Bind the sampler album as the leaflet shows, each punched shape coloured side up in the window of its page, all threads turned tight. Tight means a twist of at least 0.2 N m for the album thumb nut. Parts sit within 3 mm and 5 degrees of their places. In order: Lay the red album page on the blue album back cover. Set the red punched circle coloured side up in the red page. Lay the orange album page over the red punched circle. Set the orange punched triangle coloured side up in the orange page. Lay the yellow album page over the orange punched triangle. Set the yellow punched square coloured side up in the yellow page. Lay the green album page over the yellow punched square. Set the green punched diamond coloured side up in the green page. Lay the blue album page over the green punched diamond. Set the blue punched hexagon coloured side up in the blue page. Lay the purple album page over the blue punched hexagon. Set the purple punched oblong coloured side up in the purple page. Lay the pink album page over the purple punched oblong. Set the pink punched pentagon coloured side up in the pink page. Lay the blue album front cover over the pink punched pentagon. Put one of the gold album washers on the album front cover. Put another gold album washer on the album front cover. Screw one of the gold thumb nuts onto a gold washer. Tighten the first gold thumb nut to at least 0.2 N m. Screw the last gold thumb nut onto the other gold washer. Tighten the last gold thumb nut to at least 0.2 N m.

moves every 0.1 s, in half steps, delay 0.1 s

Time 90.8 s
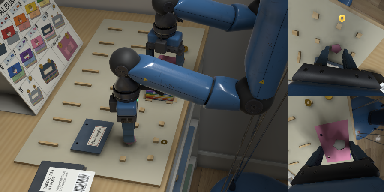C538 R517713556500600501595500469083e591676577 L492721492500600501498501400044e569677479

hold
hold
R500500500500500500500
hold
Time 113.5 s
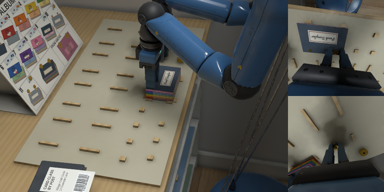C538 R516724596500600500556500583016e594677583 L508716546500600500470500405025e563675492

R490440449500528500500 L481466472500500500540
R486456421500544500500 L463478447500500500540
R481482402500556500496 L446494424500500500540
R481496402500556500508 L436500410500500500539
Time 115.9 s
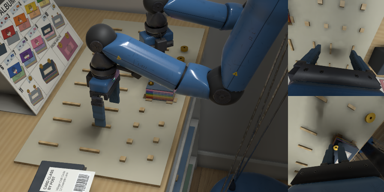C538 R511717566500600500592500539016e588676579 L477709502500600500470500405094e552674484

hold
R500500500500502500510
R500500500500502500509
hold
hold
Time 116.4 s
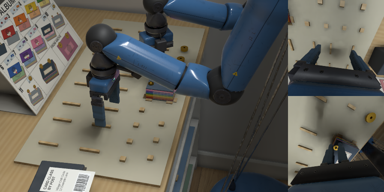C538 R511717566500600500592500538016e588676579 L477709502500600500470500405094e552674484

hold
hold
hold
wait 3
R502492500
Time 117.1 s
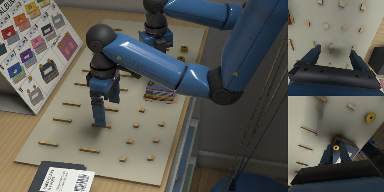C538 R511717566500600500592500538025e588676579 L477709502500600500470500405094e552674484

R502484500
R500482500
R501484504500500500509
R510490516500502500500
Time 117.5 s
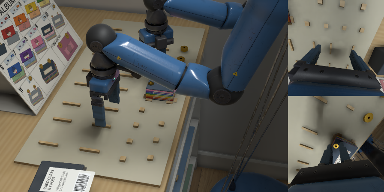C538 R511714566500600500592500538025e588676579 L477709502500600500470500405094e552674484

R520496532500508500500
R540500565500516500500
R557500598500524500500
R570500617500530500500
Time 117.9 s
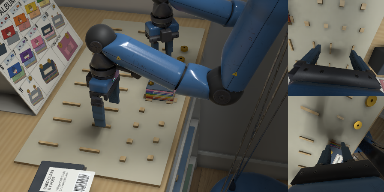C538 R517714577500600500595500530034e592677581 L477710502500600500470500405094e552674484

R576502624502532500500
R569518613501528498500
R557532596501524498500
R537532563502516500500
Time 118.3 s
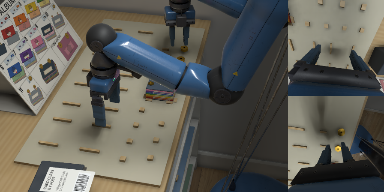C538 R533717605500600499600500506034e607678581 L477709502500600500470500405094e552674484

R520524532502508500500
R509514512
hold
hold
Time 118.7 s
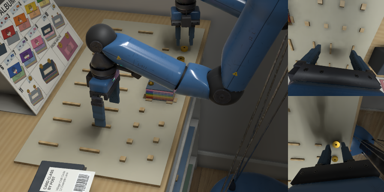C538 R536721609500600500600500502034e609678581 L477709502500600500470500405094e552674484

hold
R498506500
R500514500500498500500
R500522500
R500528500500500500496
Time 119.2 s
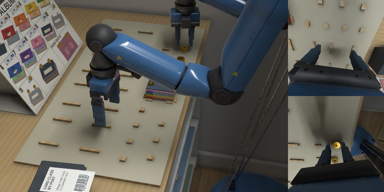C538 R536722609500600500600500503034e609678581 L477709502500600500470500405094e552674484

R500522502
R502512500
R500504500
hold
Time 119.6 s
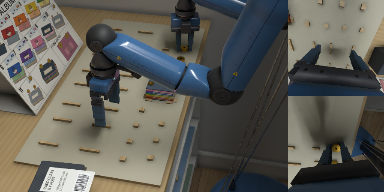C538 R536727609500600500600500503030e610678580 L477709502500600500470500405094e552674484

hold
R500500500500498500497
hold
hold
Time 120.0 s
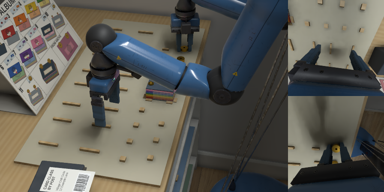C538 R536727609500600500600500504027e609678580 L477709502500600500470500405094e552674484

R500498500500502502492
hold
R502500500500500500500
hold
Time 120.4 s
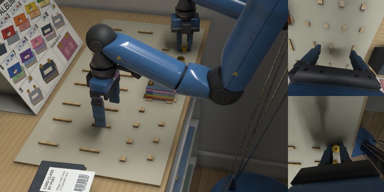C538 R536727609500600500600500503025e610678580 L477709502500600500470500405094e552674484

R500500500500500500492
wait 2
R500486500
R500468498500498500500
R493446487500488500500
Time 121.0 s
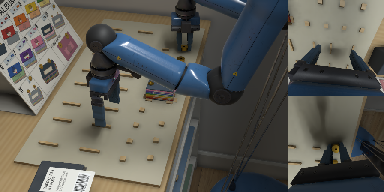C538 R536725609500600500600500503025e610678580 L477709502500600500470500405094e552674484

R483432471500474500500
R469448448500450498500
R456474426500428498500
R447492412500416498500
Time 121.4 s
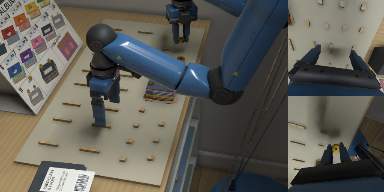C538 R529713598500600501592500539025e604678582 L477709502500600500470500405094e552674484

R443500406498410500500
R443500404498406500500
R445500404498408500500
R449500413498418500500
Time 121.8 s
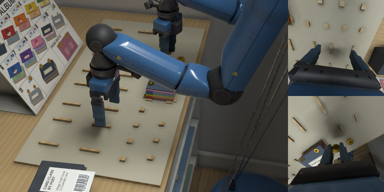C538 R518713577500600501546499589025e594677581 L477709502500600500470500405094e552674484

R457502428498430500500
R473502453498454500500
R486502476498476500500
R496502491
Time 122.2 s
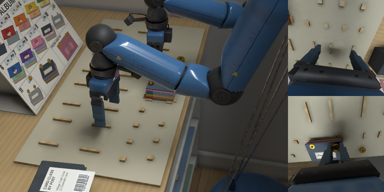C538 R511713567500600500512500599025e588676579 L477710502500600500470500405094e552674484

hold
hold
hold
R498502500
R499506502
